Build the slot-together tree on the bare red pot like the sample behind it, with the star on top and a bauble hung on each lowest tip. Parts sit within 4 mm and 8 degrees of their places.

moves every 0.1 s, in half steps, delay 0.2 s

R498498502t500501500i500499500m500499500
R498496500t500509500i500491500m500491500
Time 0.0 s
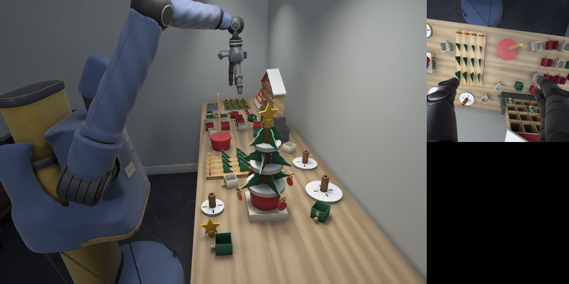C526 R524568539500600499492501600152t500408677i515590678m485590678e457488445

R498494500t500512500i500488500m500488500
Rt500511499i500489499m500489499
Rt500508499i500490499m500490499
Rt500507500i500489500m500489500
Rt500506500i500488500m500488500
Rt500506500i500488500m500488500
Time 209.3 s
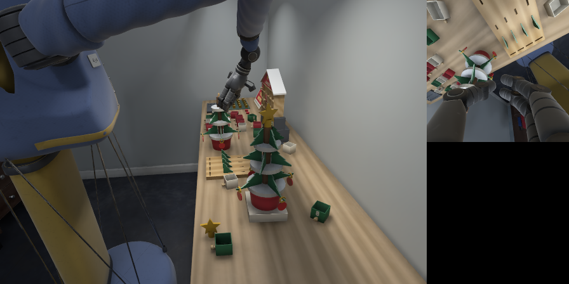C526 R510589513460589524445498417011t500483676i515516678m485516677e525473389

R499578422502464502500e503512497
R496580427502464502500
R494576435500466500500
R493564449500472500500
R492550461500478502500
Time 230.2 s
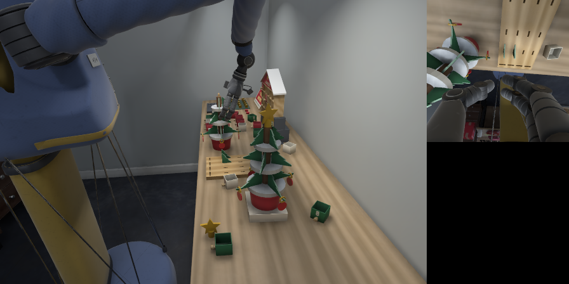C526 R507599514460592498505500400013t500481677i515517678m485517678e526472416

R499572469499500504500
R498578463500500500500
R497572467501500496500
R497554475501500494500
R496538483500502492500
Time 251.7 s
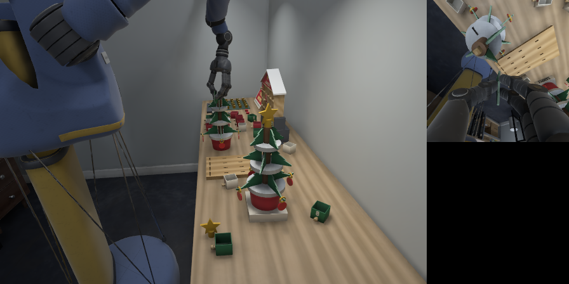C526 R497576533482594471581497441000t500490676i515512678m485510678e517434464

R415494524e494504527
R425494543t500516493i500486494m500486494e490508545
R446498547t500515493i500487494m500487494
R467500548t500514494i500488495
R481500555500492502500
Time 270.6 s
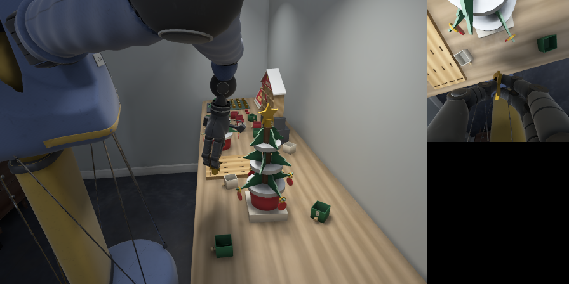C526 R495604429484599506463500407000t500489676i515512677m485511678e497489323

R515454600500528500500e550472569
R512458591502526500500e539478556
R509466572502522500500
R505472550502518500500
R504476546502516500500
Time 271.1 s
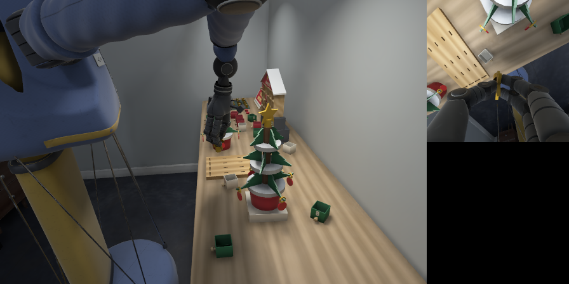C526 R499593453486599510443500418000t500489676i515512677m485511678e510481341

R507470559502518500500
R508470563500518500500
R506476555500512498500e517482541
R502482544500506498500
R501484531
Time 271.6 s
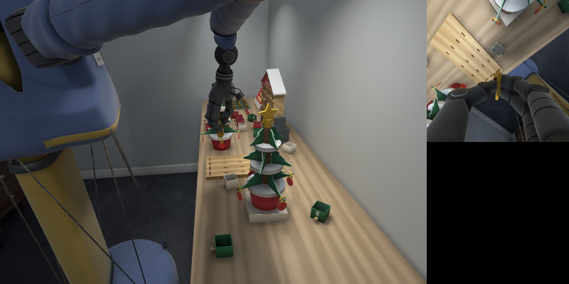C526 R502587467487598512430500428000t500489676i515512677m485511678e517477353

R501488521
hold
hold
hold
hold
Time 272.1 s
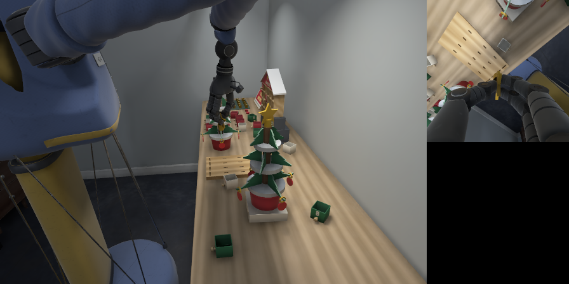C526 R502584473488599512429500430000t500489676i515512677m485511678e518476358

R498496510 B500499498
R497496522500498500500 B499497494
R496498534500496500500 B498495490
R495498542500496500500 B498493486
R492498543500494500500 B498492486
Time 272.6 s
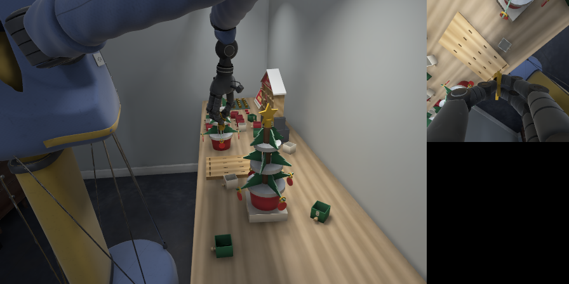C526 R503584474488598512429500430000t500489676i515512677m485511678e518476358

R494498536 B499493488
R497498522 B499496493
hold
hold
R495496503
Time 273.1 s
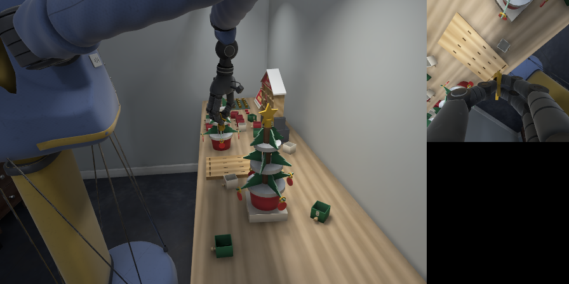C526 R503584473488598512428500430000t500489676i515512677m485511678e518476358

hold
hold
hold
hold
hold
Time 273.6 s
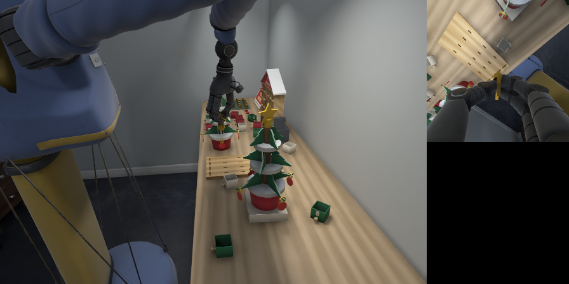C526 R502584473488598512428500430000t500489676i515512677m485511678e518475357

R500492516
R503486531
R504484538500502500500
R503484540500504500500
R507478553500510500500
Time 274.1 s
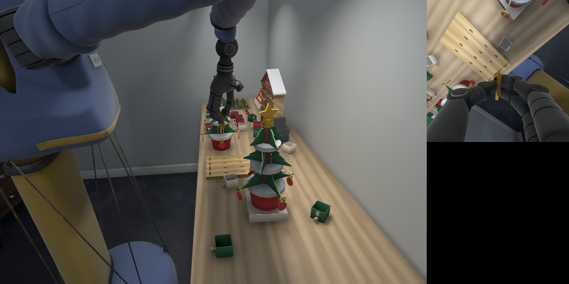C526 R503583477488598512428500430000t500489676i515512677m485511678e520474362

R508474565500518500500
R508476565500518500500e513486550
R506478557500516498500
R505478552500518498500
R503480552502518500500
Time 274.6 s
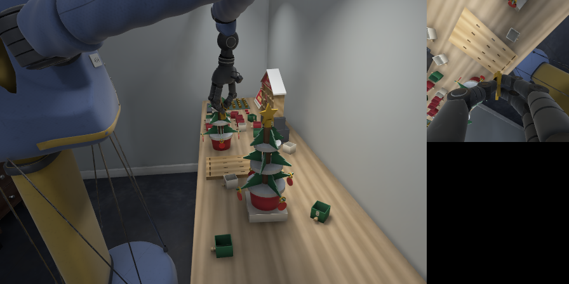C526 R506577492489599513420499440000t500489676i515512677m485511678e524471377

R507474569502522500500
R508468590500528500500
R508464602500528500500e509482588
R507468598500526498500e500462584
R505470579500522498500e492450572
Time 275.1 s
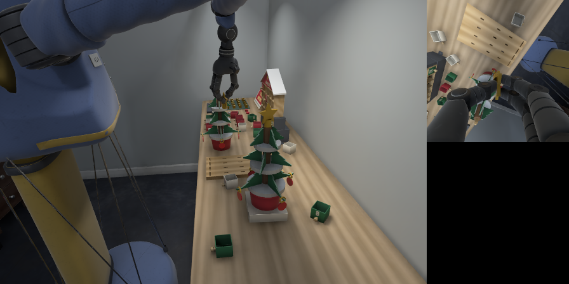C526 R508570512492598516409499459000t500489676i515512677m485511678e526467395

R503476560500518498500e492462552
R502478554502516498500e496484544
R503478560502516500500
R503474577502520500500
R501474586500522500500
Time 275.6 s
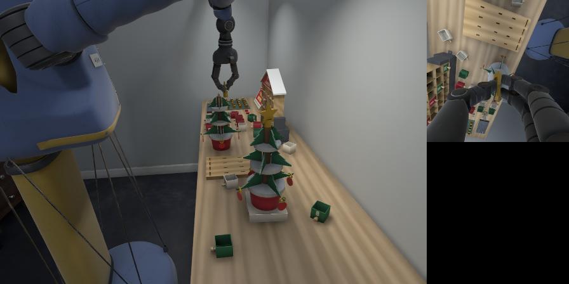C526 R510564531496599517403500477000t500489676i515512677m485511678e524459413

R496480573500520500500
R492486554500516498500
R487490538500514498500
R483494531500510498500e495496532
R483502523500506498500
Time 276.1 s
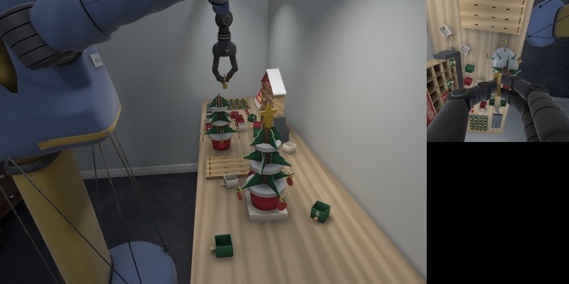C526 R510559550499599517400500494000t500489676i515512677m485511678e523458429

R482504516
R486502509502500500500
hold
hold
hold
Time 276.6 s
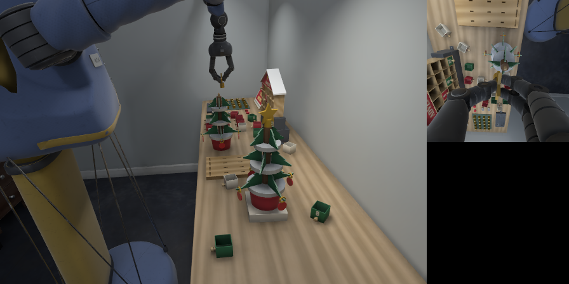C526 R506560554500598518400500498000t500489676i515512677m485511678e522457433

hold
R484504496497496503500
R474510490496494507500
R477514491497494505500t500519491i500484493
R485516495497496503500
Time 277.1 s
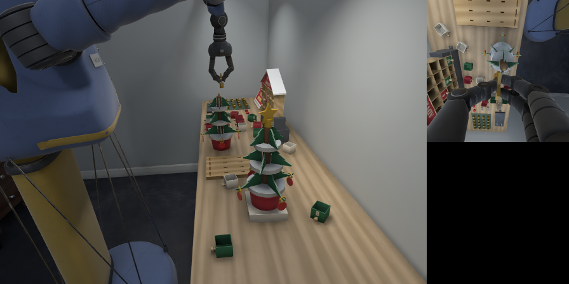C526 R504561553498599517400498496000t500489676i515512677m485511678e523459432

R490518498
R496518501
R498516502
R498516502
R498518502
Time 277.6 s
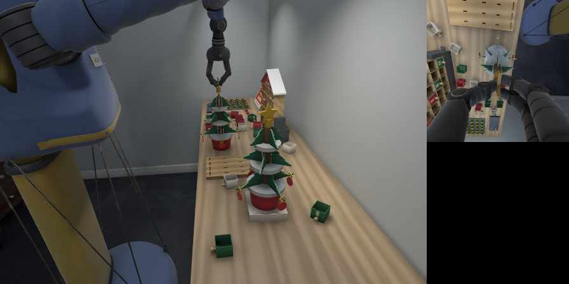C526 R502566552495599515400496494000t500489676i515512677m485511678e524462433

R496520501
R498514502
hold
hold
hold
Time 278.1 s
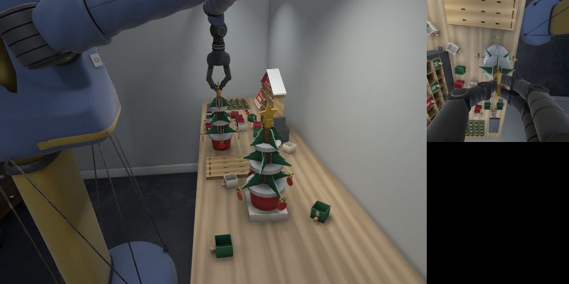C526 R502570552495599515400496494000t500489676i515512677m485511678e524465433

hold
Rt500515493i500488495m500488495
Rt500505498i500496498m500496498
Rt500499500i500501500m500501500
R496494501t500498500i500502500m500502500
R497478497t500497500i500503500m500503500
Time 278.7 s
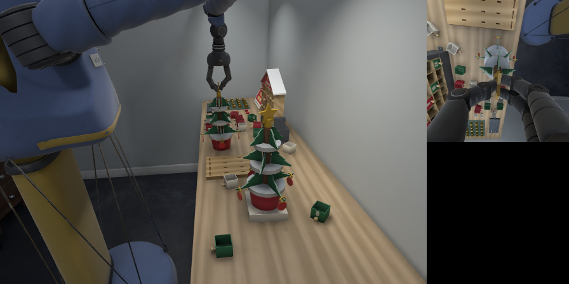C526 R502570552495599515400496494001t500488676i515513678m485512678e524465433

R499460496t500496500i500504500m500504500
R499440494t500488500i500511500m500511500e491462486
R500426492i500508500e481434483
R500422492i500506500e473418484
R500426492e477434483
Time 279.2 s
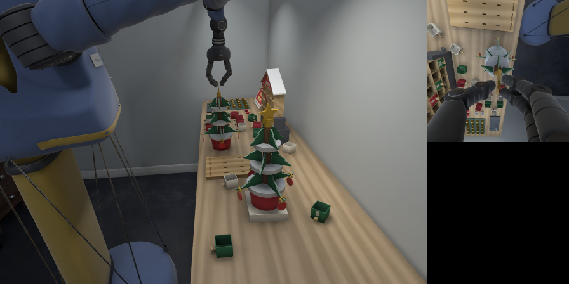C526 R503560550495599515400496494018t500479677i515521678m485519678e522455430

R499444494e487464485
R501464496e494484490
R500482500e499496496
Re500500498
hold
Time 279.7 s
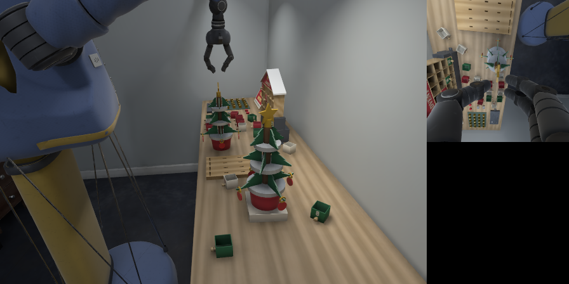C526 R503546548495599515400496494027t500474677i515524678m485524678e518444427

R496498501
hold
R498498502
hold
hold
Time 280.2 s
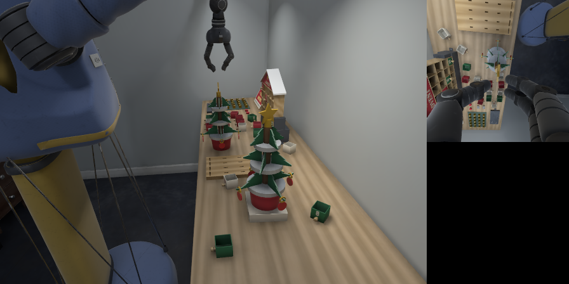C526 R503545548495599515400496494027t500474677i515524678m485524678e518444427

R498486502t500496500i500504500m500504500
R497472505500502500500t500489500i500511500m500511500
R493468521500512500500
R490472537498522498500i500508500
R491480541498524498500e480472543
R491490539498524498500e472460541
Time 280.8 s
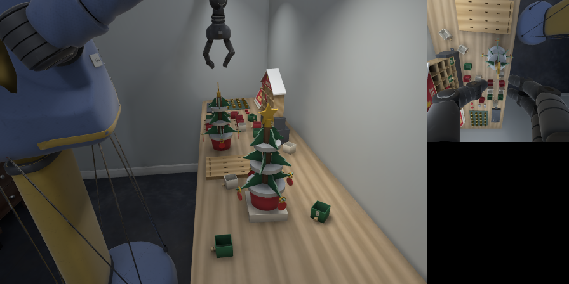C526 R503540550496599515400496500046t500465677i515533678m485533678e516441431

R489504541497530497500e479478549
R485520548497540497500e489508565
R481542559495554497500e489522586
R479560565495564495500e473510603
R475570564495566495500e470516608
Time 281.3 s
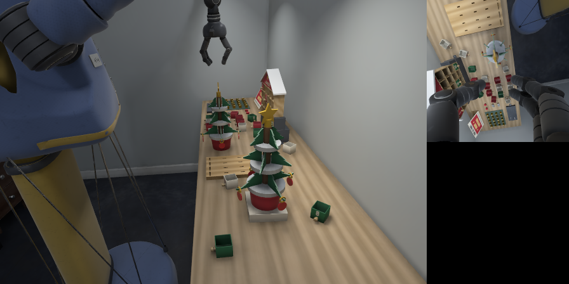C526 R501542562503599512405499532049t500463677i515536678m485535678e510437448

R477570558493562496500e477536603
R479562547494552499500e472524588
R483554537496544499500e471516573
R487552532496544499500e479532567
R486562534496548499500
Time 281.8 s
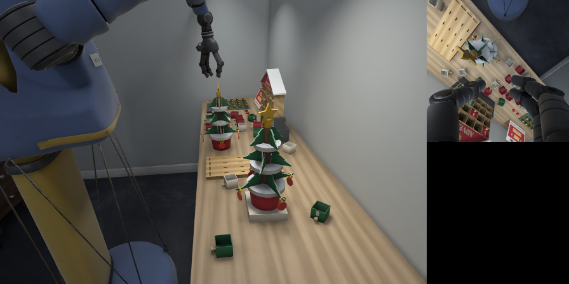C526 R496561577510599502437505578049t500463677i515536678m485535678e501442474

R488574536494558501500e486570573
R490582535494566501500e474560578
R496586528493568503500e479564567
R500584516493568503500
R508584502495568503500e510592529
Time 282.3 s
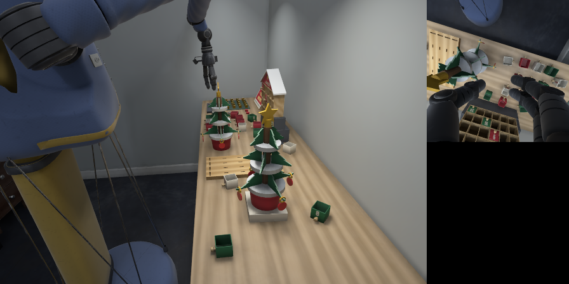C526 R493581586507599491487510599050t500463677i515536678m485535678e496458493

R513580489495566505500e509568516
R517564481497554505500e511550505
R517548481497542503500
R517546477500540502500
R519550471500542502500
